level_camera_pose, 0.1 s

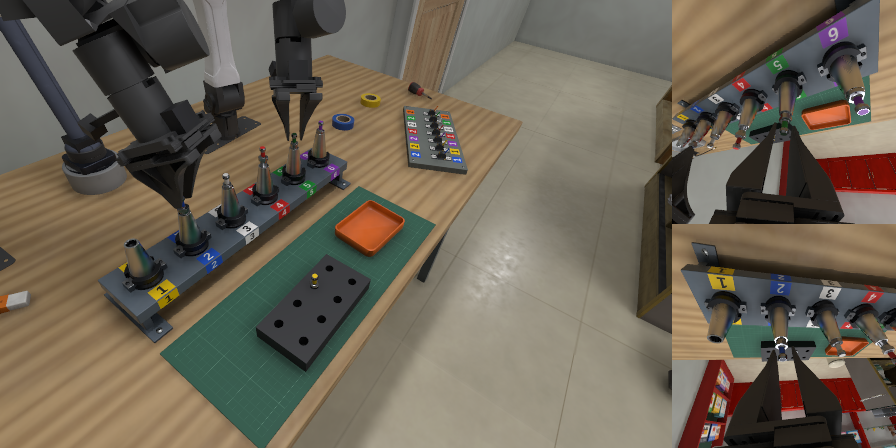R -188 324 377, 41 90 -12, 28 0 96, 21. L -46 323 570, 10 90 -42, 98 0 22, 20. Camera 472, 6 69 72, 100 -9 0
R453581344541590488528500596021 L488581392510590458598500522020

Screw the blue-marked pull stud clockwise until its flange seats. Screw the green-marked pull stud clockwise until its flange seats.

R453581344542591507484500599020 L488581392527590467578500562020
